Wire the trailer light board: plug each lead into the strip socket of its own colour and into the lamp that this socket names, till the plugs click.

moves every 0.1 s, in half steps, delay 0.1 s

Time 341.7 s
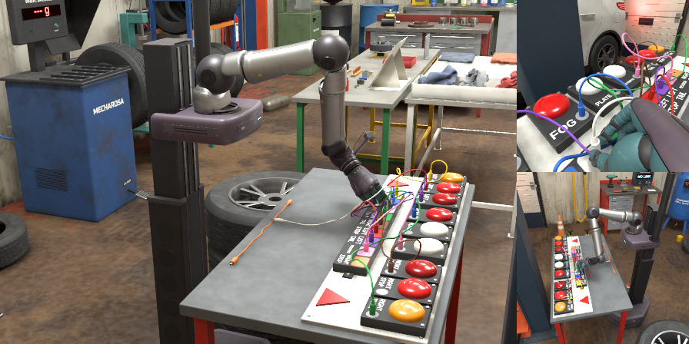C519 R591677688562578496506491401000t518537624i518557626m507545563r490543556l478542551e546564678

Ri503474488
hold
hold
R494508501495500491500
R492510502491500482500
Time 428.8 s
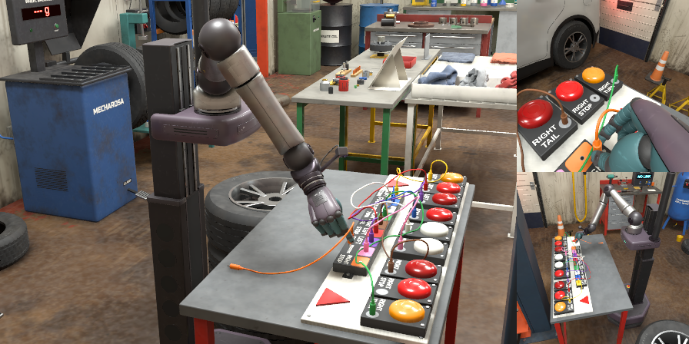C519 R552666604555584504504502400000t515537624i517558626m507545563r490543556l478542551e469554627

R502536495502482486500
R502524499t505525490i503477490
Rt504518494i501485494
Rt504513496i501489496
hold
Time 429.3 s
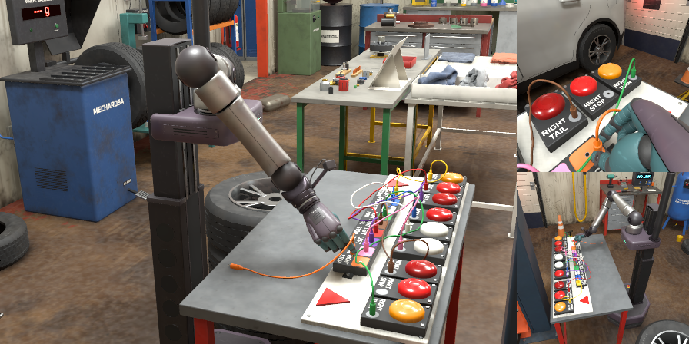C519 R553672604560579511515503401000t514536624i516558626m507545563r490543556l478542551e461563624

Rt503513496
Rt501513496
hold
hold
R499498503
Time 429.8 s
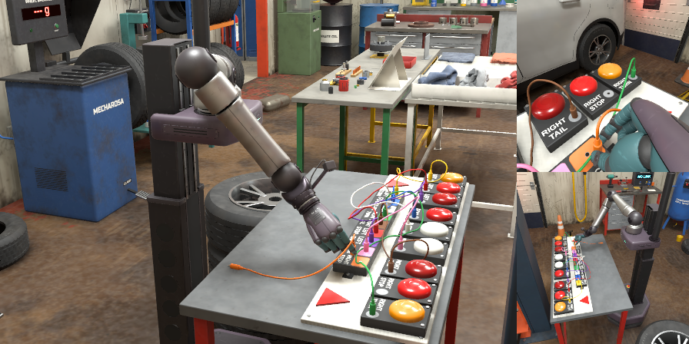C519 R553672604561579511514503401000t514536625i516559626m507545563r490543556l478542551e461563624

hold
R500496504
Rt501513496
hold
R499498503
Rt501513496
R501498502497500499500
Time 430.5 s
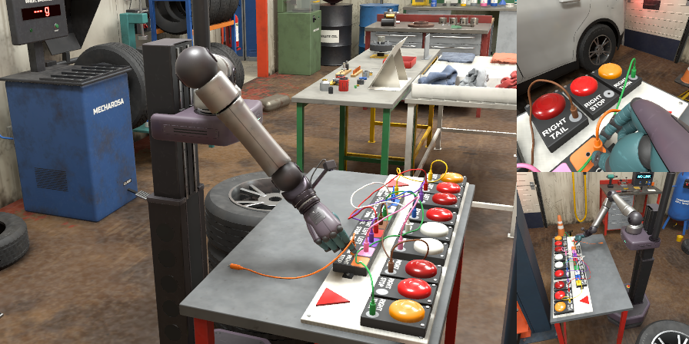C519 R553672604561579511514503401000t513536625i516559626m507545563r490543556l478542551e461563624

R509494504493500499500
R517492507488500499500
R525496510
R527502509493500499500t501513496
R521512505496500500500t504513496i502486496
